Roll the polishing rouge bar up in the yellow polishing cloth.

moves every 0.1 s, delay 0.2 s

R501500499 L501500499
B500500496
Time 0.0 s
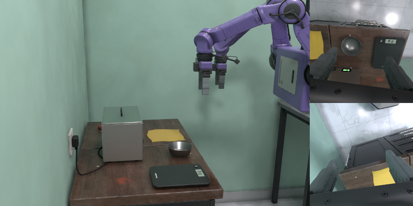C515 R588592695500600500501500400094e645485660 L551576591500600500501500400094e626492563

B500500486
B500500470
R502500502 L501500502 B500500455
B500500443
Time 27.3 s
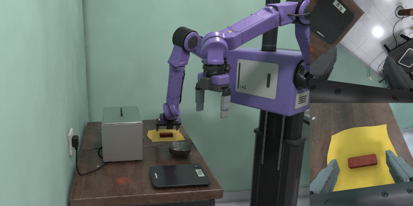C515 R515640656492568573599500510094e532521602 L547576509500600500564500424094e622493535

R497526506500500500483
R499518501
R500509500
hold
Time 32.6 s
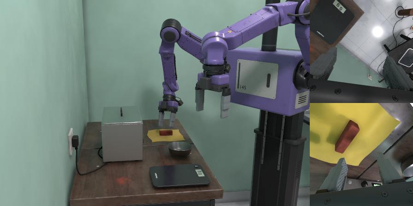C515 R513638656487593465576486436060e518514634 L547576509500600500564500424094e622493535

R504507482515534489489e530501450
R504507485516535489500e528501461
R503506489515533489500e522502471
R501504494510523493500e513502483
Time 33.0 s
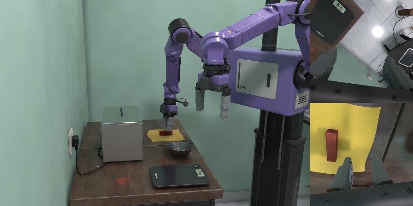C515 R515640649491599488541493409037e528514613 L547576509500600500564500424094e622493535

R500502497e505502493
Re501500499
R500500500500501500500
hold
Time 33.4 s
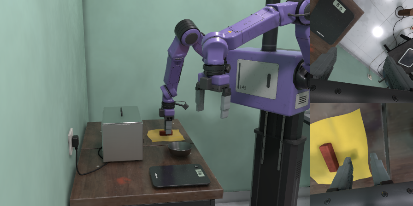C515 R515642646499600504511504401037e534514605 L547576509500600500564500424094e622493535

hold
R501511498500499500500
R501522497
R501529498
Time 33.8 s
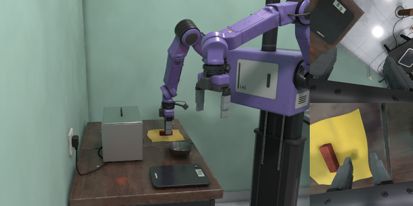C515 R515642646499600504510504401037e534514605 L547576509500600500564500424094e622493535

R500527499
R500519500
R500512500500499500500
R501506500
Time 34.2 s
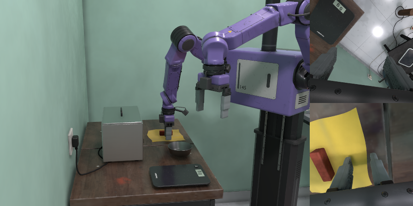C515 R516650645499600504511504401037e529522604 L547576509500600500564500424094e622493535

R501506500
hold
hold
hold
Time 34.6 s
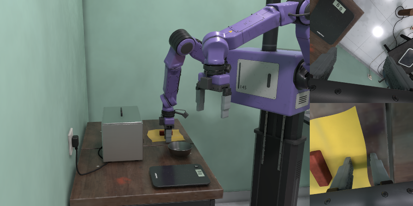C515 R516653645499600504511504401036e528525604 L547576509500600500564500424094e622493535

R501504501
R501502503501500500494
R500501504
R500501506501500500488
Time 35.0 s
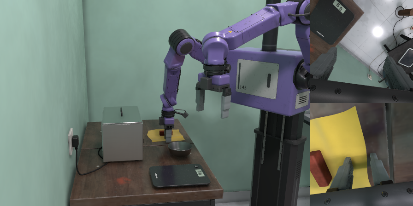C515 R516653645499600503511503401036e528525604 L547576509500600500564500424094e622493535

R499501506
R499501506501500500494
R499501505
R499502505501500500494
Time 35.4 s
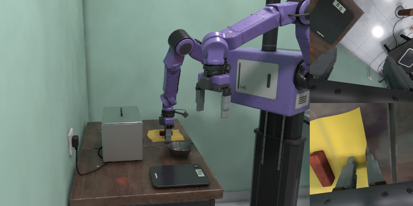C515 R516653647499600503511503401018e527525605 L547576509500600500564500424094e622493535

R499501504
R499502504500500500496
R499502505
R500502505500500500495
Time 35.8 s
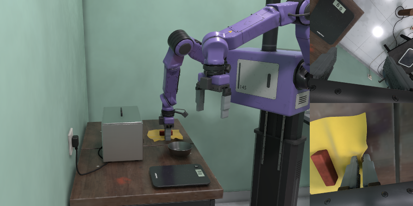C515 R515653648499600504511504401006e527525605 L547576509500600500564500424094e622493535

hold
hold
R500501501
R500501501499500499500
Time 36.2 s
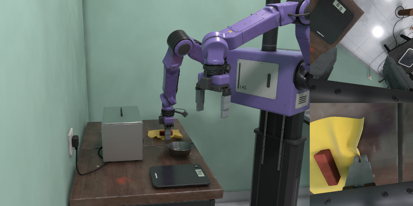C515 R515653649499600504511504401002e526526606 L547576509500600500564500424094e622493535

R500498501494500499500
R500495501488500498500
R499491502482500498500
R499488503480500498500
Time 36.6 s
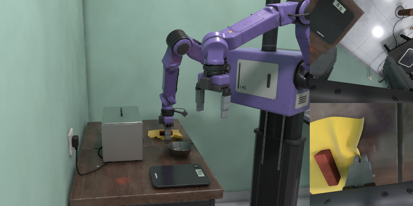C515 R515652650500600501511501401002e525525607 L547576509500600500564500424094e622493535

R499487505479500498500
R499488506479500498500
R499489508478500498500
R499490510478500497500
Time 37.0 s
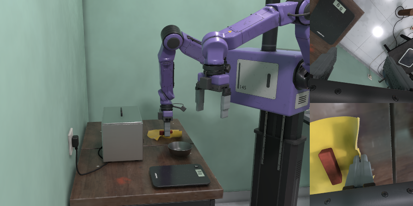C515 R515648651502597477511477403002e518521622 L547576509500600500564500424094e622493535

R499490512477500497500
R499490514477500497500
R499491516481500498500
R499493519488500499500
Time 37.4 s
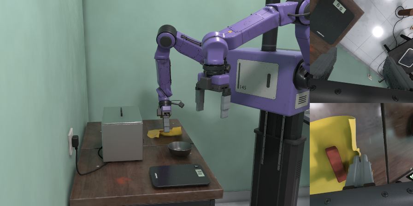C515 R514645654506587451510451413002e513521642 L547576509500600500564500424094e622493535

R498496523
R498500525498500500500
R497505526
R498508525
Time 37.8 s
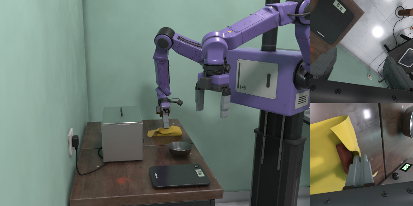C515 R514642662507579439509439421002e512524655 L547576509500600500564500424094e622493535

R498507517
hold
hold
hold
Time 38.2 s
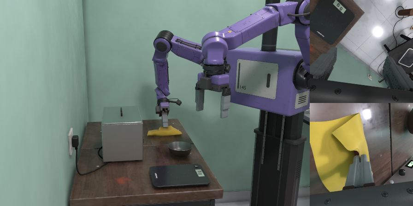C515 R513644669507579439509438422002e511528661 L547576509500600500564500424094e622493535

hold
hold
hold
hold
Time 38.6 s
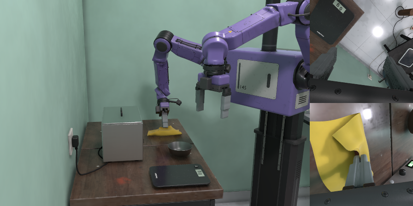C515 R513644669507579439509439422002e511528661 L547576509500600500564500424094e622493535

R500500500
hold
hold
hold
R500501502
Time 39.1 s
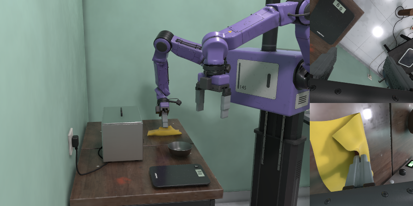C515 R513644669507579439509439422002e511528661 L547576509500600500564500424094e622493535

R500501503500500500510
R500501503500500500507
R500501502500500500509
R500501503
R499502505501500500503
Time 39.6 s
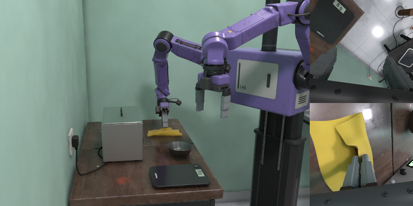C515 R513645670507579439509438422008e511529662 L547576509500600500564500424094e622493535

R499505512504500500500
R498507518508500501500e499502499
R498501516515500502500e500491481
R499492508522500503506e502480458
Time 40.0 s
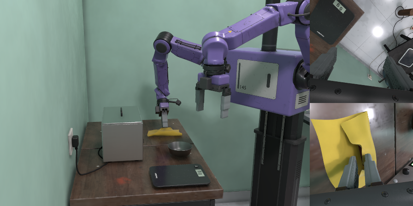C515 R513646673507580441509441420017e510530662 L547576509500600500564500424094e622493535

R500485496527500503500
R502484487528500503511
R503488482528500503500
R503491480528500503511
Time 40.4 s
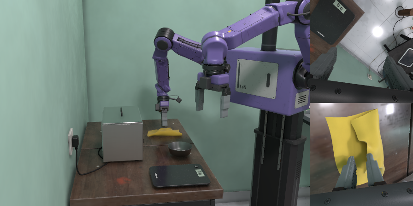C515 R512644675504593464511464407034e511524650 L547576509500600500564500424094e622492535

R503494480528500503500
R503496480527500503512
R504499483527500503500
R503502487526500503500e542514441
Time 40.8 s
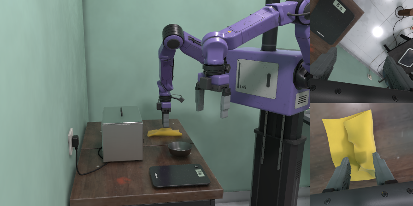C515 R513640668500600498511498401057e519520621 L547576509500600500564500424094e622492535

R502502493518500502500e529509464
R500501497e513503486
Re503500497
R499501501500499500500
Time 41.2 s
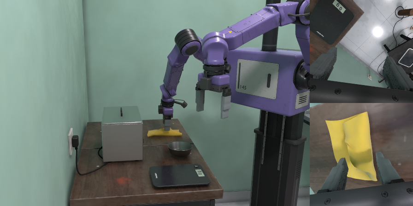C515 R514641664497597526511526404057e534524599 L547576509500600500564500424094e622493535

hold
hold
hold
R501506497508500500493e505502494
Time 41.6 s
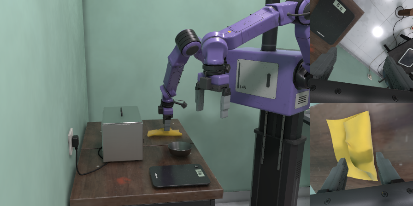C515 R514641664497596526511527404057e534524598 L547576509500600500564500424094e622492535

R502512495514500501490e508506490
R501517494515500502500e503508494
R500517497510500502500e494508501
R499513503506500501500e490507505
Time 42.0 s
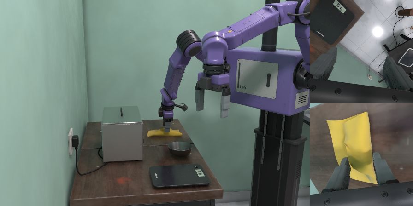C515 R514643663496593536511536407047e536525596 L547576509500600500564500424094e622492535

R499508508503500500493e491507504
R499504510498500499500
R500503509492500499495
R499503505485500499500
